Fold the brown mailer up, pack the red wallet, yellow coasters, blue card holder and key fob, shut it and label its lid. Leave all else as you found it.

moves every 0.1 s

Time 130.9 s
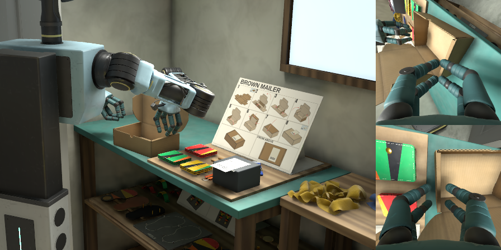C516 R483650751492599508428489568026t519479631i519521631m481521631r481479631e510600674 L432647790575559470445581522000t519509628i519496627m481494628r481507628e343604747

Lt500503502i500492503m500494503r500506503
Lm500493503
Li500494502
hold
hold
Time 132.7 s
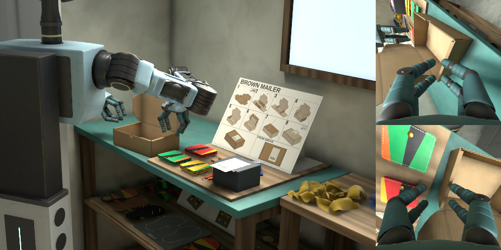C516 R489648750493600506411491546044t519470631i519530631m481530631r481470631e512598672 L432647790575559470445581522009t519513631i519487631m481487631r481513631e342605747

R513497496500483499500i500504500m500504500 L498501499500499499500
R513497496500483499500t500495500i500506500m500506500r500494500 L498501498
R513497496500483498500i500504500 L498502498
R513497496500483498500t500495500i500506500m500506500r500494500 L499502499500500500500
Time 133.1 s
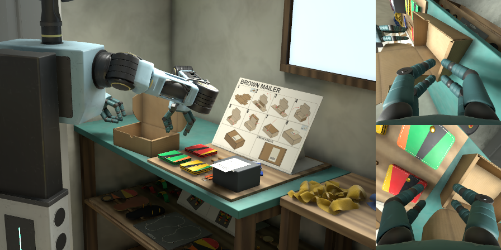C516 R494648749493600504404493526054t519465631i519535631m481535631r481465631e513596671 L431648790576558471446581521009t519513631i519487631m481487631r481513631e342606746

R513497496500483498500i500504500
R513497497500483499500t500495500i500505500m500505500r500495500 L499501499
R513498497500483499500t500496500i500504500m500504500 L499501499
R513497496500483498500t500495500i500505500m500505500r500495500 L498502498
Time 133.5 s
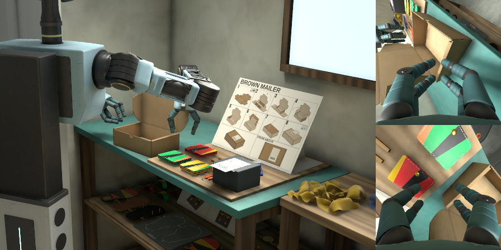C516 R499647748494600503400494505065t519459631i519540631m481540631r481460631e514595670 L431649790575559470446581521009t519513631i519487631m481487631r481513631e342606746

R513497496500483498500t500496500i500504500m500504500r500496500
R513497496500483498500t500495500i500506500m500505500r500494500 L499501499
R513497496500483498500t500496500m500505500 L499501499
R513498496500484498500t500495500i500506500m500506500r500494500 L499502499
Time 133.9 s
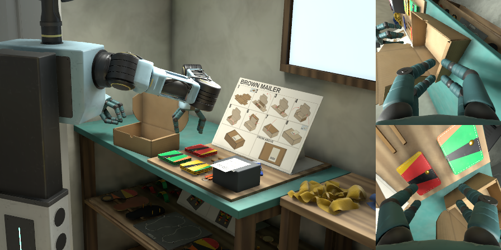C516 R503646747496600502401496486074t519455631i519545631m481545631r481455631e515593669 L431650790576559470446581521009t519513631i519487631m481487631r481513631e342606746

R513498496500484499500t500496500
R512499497500483499500t500495500i500506500m500505500r500494500 L499502499
R512500497500483498500t500496500m500504500
R513501496500483498500t500495500i500506500m500506500r500494500 L498501499
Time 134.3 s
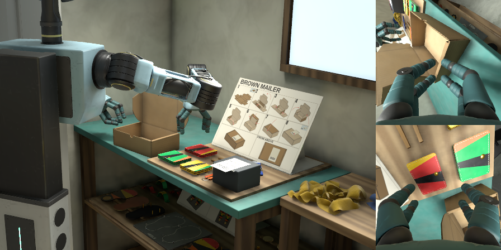C516 R509646746497600501407497464087t519448631i519551631m481551631r481449632e516592669 L431651790576559470446581521009t519513631i519487631m481487631r481513631e343606746

R513503496500483498500t500496500 L498501499
R513506496500483498500t500495500i500505500m500506500r500495500 L498502499
R512514496500484498500 L499502498500499500500
R512522496500485499500t500497500i500503499r500497499
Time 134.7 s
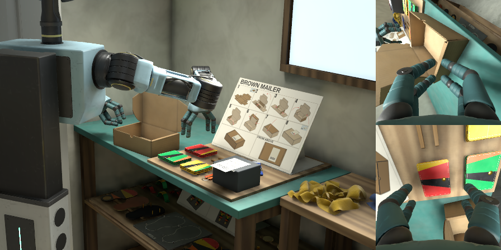C516 R514648745499600500416499445098t519443631i519557631m481557631r481443632e516592668 L431651790576558471445581521009t519513631i519487631m481487631r481513631e342606746

R508529497500489499500i500502500e497506501 L499501499
R504532498501493499500e497506502
R501524499r500499500
hold
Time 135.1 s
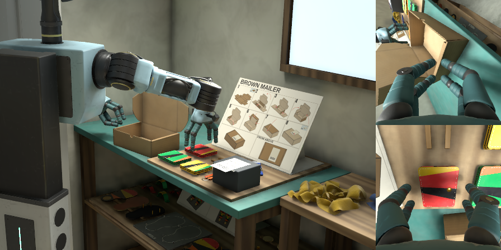C516 R516659744500600500423500436101t519441631i519559631m481558631r481442631e515594668 L431652790576559471445581521009t519513631i519487631m481487631r481513631e342607746

hold
R499499498500500500500
hold
R499499499
R499500499
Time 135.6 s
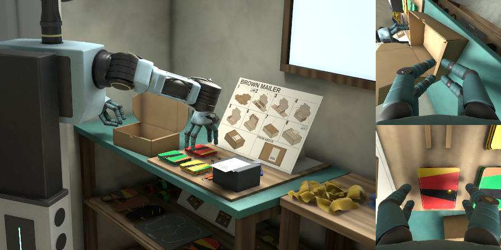C516 R516660744500600500423500436102t519441631i519559631m481558631r481441631e515594668 L431652790576559471445581521009t519513631i519487631m481487631r481513631e342607746

R497503499500501500500
R495507497500502500500
R495514497
R497518498
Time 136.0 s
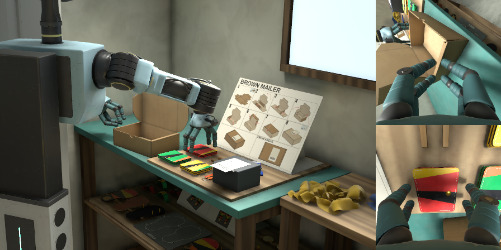C516 R515663743500600500422500438102t519441631i519559631m481558631r481441631e515595667 L431652790576559471445581521009t519513631i519487631m481487631r481513631e342607746

R498515499
hold
hold
Rt500506500i500495500m500494500r500506500
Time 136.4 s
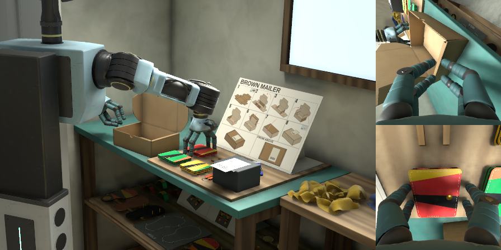C516 R515666744500600500422500438101t519441631i519559631m481558631r481441631e514597668 L431652790576559471445581521009t519513631i519487631m481487631r481513631e342607746

Rt500512500i500489500m500488500r500512500
Rt500512500i500489500r500512500
Rt500501500i500494500m500495500r500506500
Rt500504501i500494501m500494501r500507501
Rt500510501i500486501m500485501r500514501
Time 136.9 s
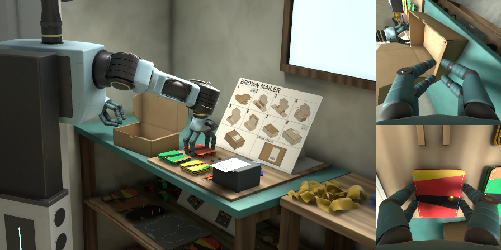C516 R515666743500600500422500438082t519451631i519549632m481549631r481451631e514597668 L431652790576559471445581521009t519513631i519487631m481487631r481513631e342607746

Rt500516500i500478500m500478500r500522500
Rr500522500
hold
Rm500478499
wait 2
R499490499
R499479499
R499462496500502500500
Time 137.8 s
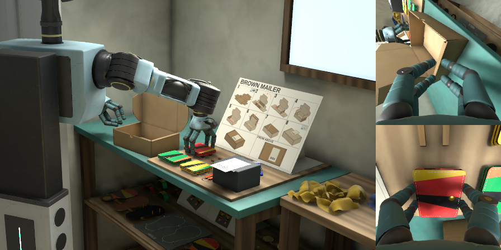C516 R515663744500600500422500438080t519453631i519549632m481548632r481452632e515596667 L431652790576559471445581521009t519513631i519487631m481487631r481513631e342607746

R497451492500504500500
R491453486500510500500
R483465480500516500500
R478480478499521500500
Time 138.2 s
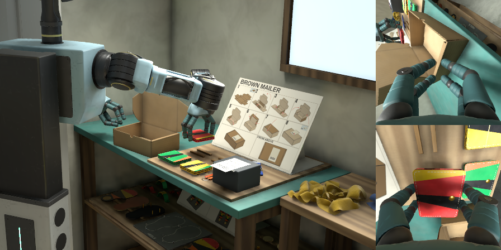C516 R512648740500600501416501446080t519453631i519549632m481548632r481452632e518591662 L431652790576559471445581521009t519513631i519487631m481487631r481513631e342607746

R476490479499523500500
R475496484499524501500
R475498490499524501500
R475499496499524501500
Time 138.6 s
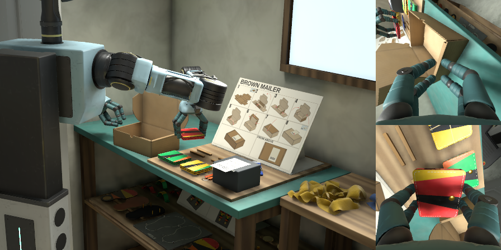C516 R504646734500600501404500472080t519453631i519549632m481548632r481452632e519591658 L431652790576559471445581521009t519513631i519487631m481487631r481513631e343607746

R476499500500523500500
R476499505500523500500
R476499509500523500500
R474499513500523501500
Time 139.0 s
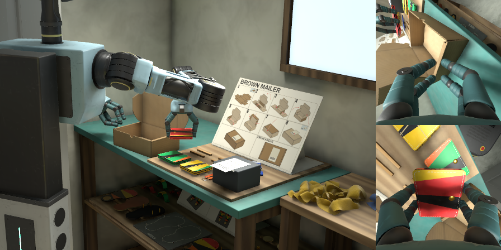C516 R496646735500600500400500501080t519453631i519549632m481548632r481452632e518593661 L431652790576559471445581521009t519513631i519487631m481487631r481513631e343607746

R471500518500523501500
R466500527500523500500e484509534
R461501534500523500500e478508543
R457501541500523500500
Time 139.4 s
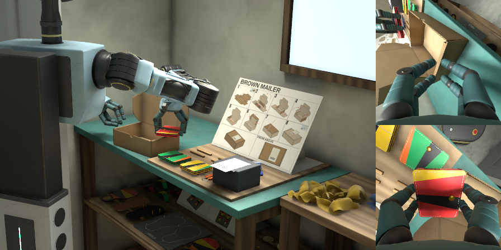C516 R485647744500600500404500529080t519453631i519549632m481548632r481452632e512596673 L431652790576559471445581521009t519513631i519487631m481487631r481513631e342607746

R454501544501523500500
R453501545501523500500
R453503545501523500500
R459514542501521500500 L499499498
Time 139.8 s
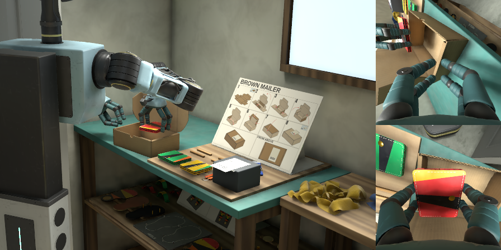C516 R471647758500600499415500552080t519453631i519549632m481548632r481452632e499599690 L431652790576559471445581521009t519513631i519487631m481487631r481513631e342607746

R466528536501517500500
R479543524502511499500
R491551513
R499547504502502500500
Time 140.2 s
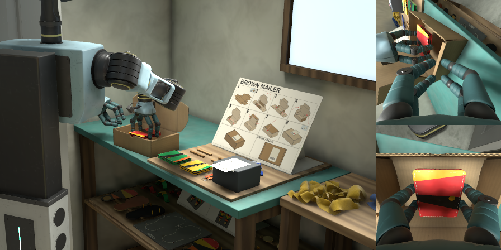C516 R460660771500600499427501568080t519453631i519549632m481548632r481452632e485602698 L430652790576558471445581521009t519513631i519487631m481487631r481513631e342607746

R502536500t500509500i500484500m500484500r500516500
R502520499t500503500i500495500m500495500r500505500
Rt500499500i500501500m500501500r500499500
Rt500497500i500503500m500503500r500497500
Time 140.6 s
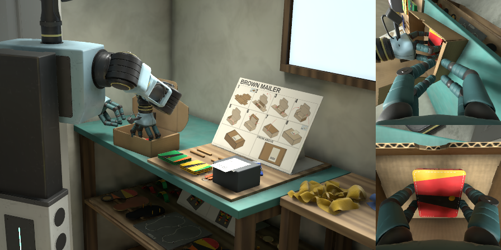C516 R460670771500600500427500569082t519452631i519550631m481549631r481451631e483605698 L431652790576559471445581521009t519513631i519487631m481487631r481513631e342607746

Rt500495500i500505500m500505500r500495500
hold
Rr500496500
Rr500497500
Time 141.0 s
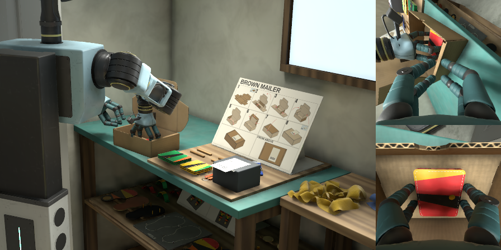C516 R460670771500600500427500568091t519448631i519554632m481553631r481448631e483605698 L431652790576558471445581521009t519513631i519487631m481487631r481513631e342607746

R500499498t500497500i500503500m500502500r500495500
R500491498i500504500m500503500r500494500
R501479498t500497500
R502461497500499500500i500499500m500501500r500499500
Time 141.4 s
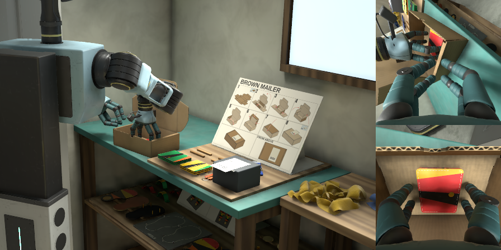C516 R460666771500600500427500568097t519445631i519558631m481556631r481442631e484604698 L431652790576558471445581521009t519513631i519487631m481487631r481513631e342607746

R504449492500497500500i500498500r500501500
R509451480500491500500e527485491
R515461468500484500500t500499500i500500499m500501500
R520477459499479500500
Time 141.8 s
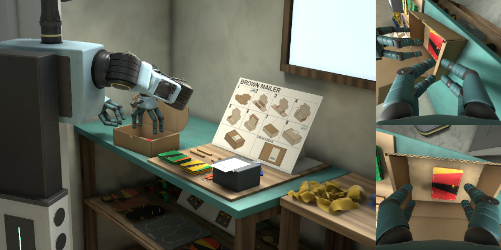C516 R463651766500600502421499561096t519444631i519556631m481556631r481443632e493600694 L431652790576558471445581521009t519513631i519487631m481487631r481513631e342607746

R523487454499477500500i500501500
R524494453498477500500
R523496453498476500500
R523497453498476500500
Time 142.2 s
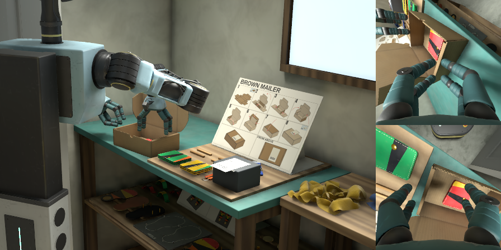C516 R472647748500600501406500533098t519443631i519557631m481557631r481443632e506599681 L431652790576558471445581521009t519513631i519487631m481487631r481513631e342607746

R523497453499476500500
R524497453499476500500
R525497454499476500500t500499500i500501500m500501500r500499500
R527497455498476500500
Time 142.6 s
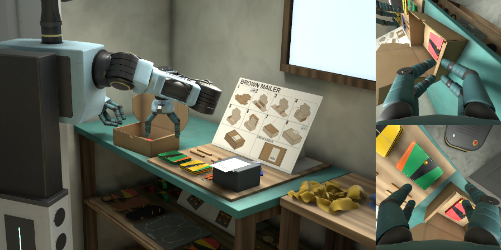C516 R479646734500600502400500508098t519443631i519557631m481557631r481443632e515596666 L431652790576558471445581521009t519513631i519487631m481487631r481513631e342607746

R529497457498477500500
R531497460499477500500
R534497462499476500500
R535497462499476500500
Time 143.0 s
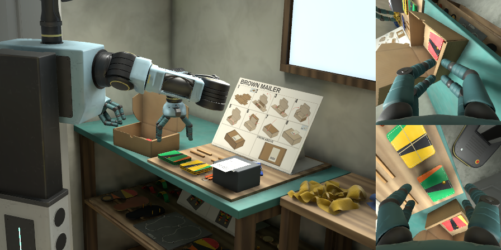C516 R492645718500600501403500476100t519442631i519558631m481558631r481442631e521588649 L431652790576558471445581521009t519513631i519487631m481487631r481513631e342607746

R536497463499476500500
R536498464499477500500
R536500465500477500500t500499500i500501500m500501500r500499500
R533512467500479500500
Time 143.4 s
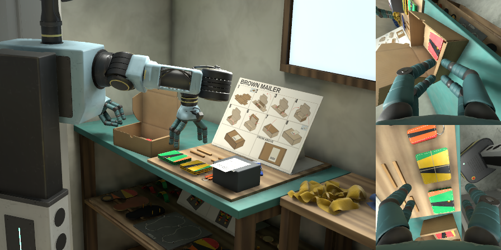C516 R504645707499600501412500452100t519442631i519558631m481558631r481442631e522578633 L431652790576559471445581521009t519513631i519487631m481487631r481513631e342607746

R528525472500482499500
R518536481499488499500
R509538490
R502527496
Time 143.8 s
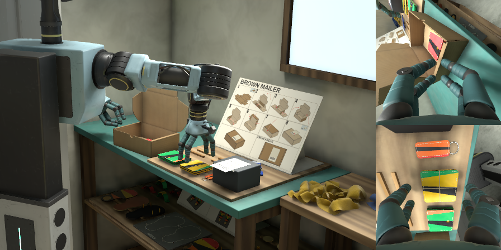C516 R512658700499600500422499438102t519441631i519559631m481559631r481441631e521575628 L431652790576559471445581521009t519513631i519487631m481487631r481513631e343607746

hold
hold
hold
hold
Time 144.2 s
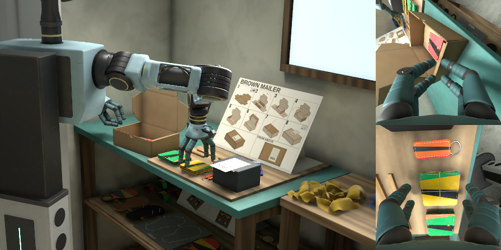C516 R512659700500600500421500438102t519441631i519559631m481559631r481441631e521576629 L431652789576559471445581521009t519513631i519487631m481487631r481513631e342607746

hold
hold
R499499500
R498499500
hold
R499499500
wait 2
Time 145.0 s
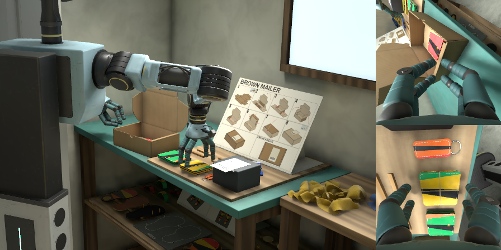C516 R512659700500600500421500438102t519441631i519559631m481559631r481441631e521576629 L431652790576559471445581521009t519513631i519487631m481487631r481513631e343607746

hold
R496503498
R493507497500499500500
R493515497
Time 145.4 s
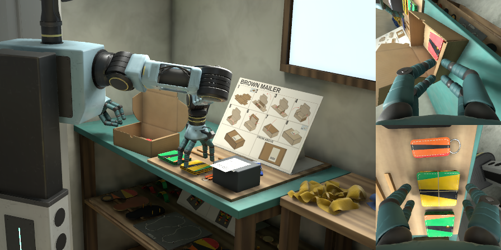C516 R510661700500600500422500438102t519441631i519559631m481559631r481441631e521577629 L431652790576559471445581521009t519513631i519487631m481487631r481513631e343607746

R496520498
R498516499
hold
hold
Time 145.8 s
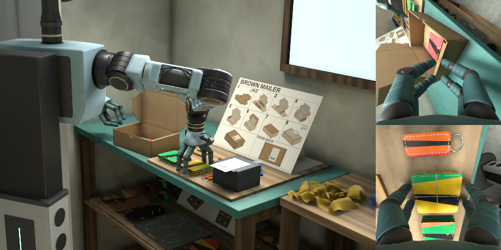C516 R510666699500600500422499437102t519441631i519559631m481559631r481441631e521579631 L431652790576559471445581521009t519513631i519487631m481487631r481513631e343607746

Rt500506500i500494500m500495500r500505500
Rt500512500i500488500m500489500r500511500
Rt500511500m500489500r500511500
Rt500503500i500494500m500494500r500506500
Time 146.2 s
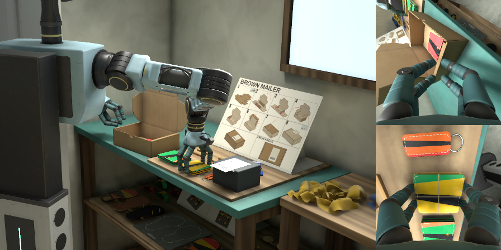C516 R510666699500600500422500437084t519451631i519550631m481550631r481450631e521579630 L431652790576559471445581521009t519513631i519487631m481487631r481513631e343607746

Rt500503501i500494501m500495501r500505501
Rt500509501i500485501m500487501r500513501
Rt500515500i500478500m500480500r500521500
hold
Rm500481500
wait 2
R498491501
R495481503
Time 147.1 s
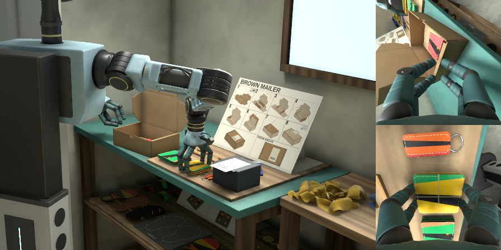C516 R510665699500600500422500437081t519452631i519549631m481549632r481452632e521579630 L431652790576559471445581521009t519513631i519487631m481487631r481513631e343607746

R488467510500501500500
R480458518500502500500
R473458524500507500500
R470464526500513500500
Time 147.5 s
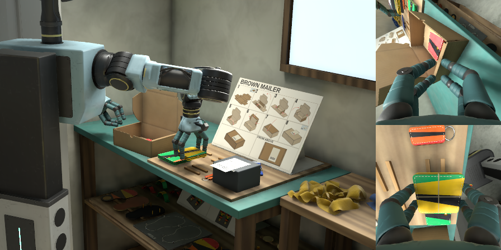C516 R504653705500600500420500440081t519452631i519549631m481549632r481452632e521579632 L431652789576559471445581521009t519513631i519487631m481487631r481513631e343607746

R471476525500519500500
R475486523500522500500e501515528
R478494520500523500500
R479497518500523500500
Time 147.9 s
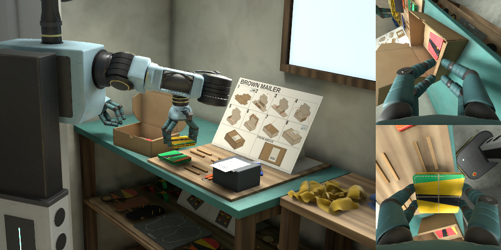C516 R495646713500600500408500462081t519452631i519549631m481549632r481452632e522584642 L431652790576559471445581521009t519513631i519487631m481487631r481513631e342607746

R479498517500523500500
R479499517501523500500
R480499518501523500500
R480499519501523500500
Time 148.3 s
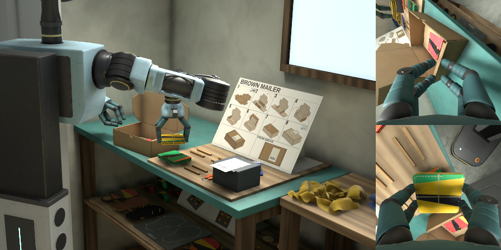C516 R488646720500600500401500490081t519452631i519549631m481549632r481452632e521589650 L431652790576559471445581521009t519513631i519487631m481487631r481513631e342607746

R479498522501523500500
R477499525500522500500
R475500532500522501500
R474500540500523500500
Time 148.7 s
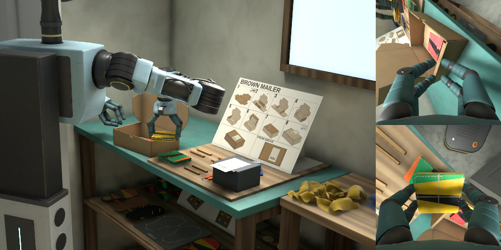C516 R481646729500600500402500518081t519452631i519549631m481549632r481452632e517595662 L431652790576559471445581521009t519513631i519487631m481487631r481513631e342607746

R472500549501523500500
R470501554501522500500
R469501557501522500500
R468502558501522500500
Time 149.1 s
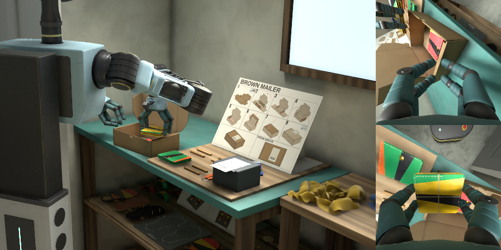C516 R471647748500600499410500544081t519452631i519549631m481549632r481452632e506600680 L431652790576559471445581521009t519513631i519487631m481487631r481513631e342607746

R469505557501522499500
R472511554502520499500
R480526543502515499500
R488541529502510500500
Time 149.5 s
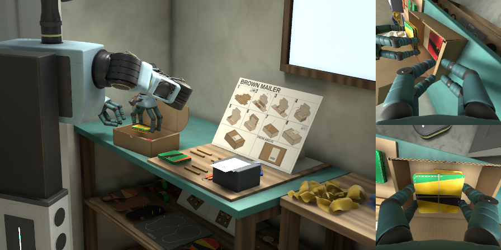C516 R461651767500600499424501565081t519452631i519549631m481549632r481452632e490600696 L431652790576559471445581521009t519513631i519487631m481487631r481513631e342607746

R496544515
R500539506
R502526501
R502514499501500499500t500509500i500484500m500485500r500514500
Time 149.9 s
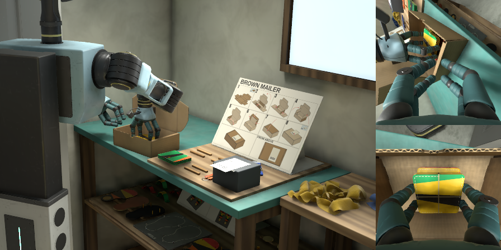C516 R460664771500600499427500568081t519452631i519549631m481549632r481452632e484603699 L431652790576559471445581521009t519513631i519487631m481487631r481513631e342607746

Rt500503500i500495500m500495500r500505500
Rt500499500i500501500m500501500r500499500
R500500499501500500500t500497500i500503500m500503500r500497500
Rt500497500i500503500m500503500r500497500
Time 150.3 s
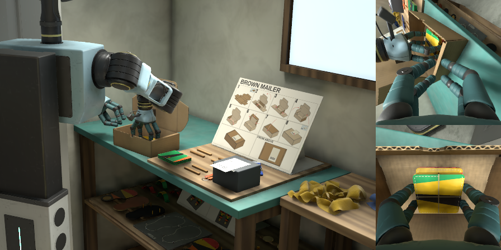C516 R460667771500600500427500568085t519450631i519551631m481551632r481450632e483604698 L431652790576558471445581521009t519513631i519487631m481487631r481513631e342607746

hold
Rt500497500m500501500
Rm500501500r500498500
R500498498t500496500i500503500m500503500r500496500
R500495498
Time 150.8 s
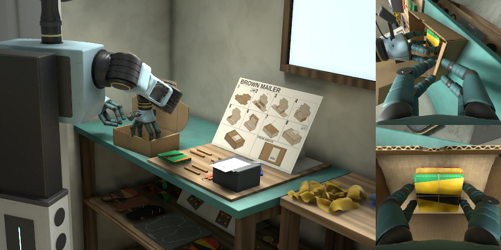C516 R460666771500600500427500568093t519445631i519554631m481554632r481446632e484604698 L431652790576558471445581521009t519513631i519487631m481487631r481513631e342607746

R500488498m500503500
R502471497e508488502
R505457494500501500500t500499500i500502500m500502500r500498500e515484500
R515455483500504500500
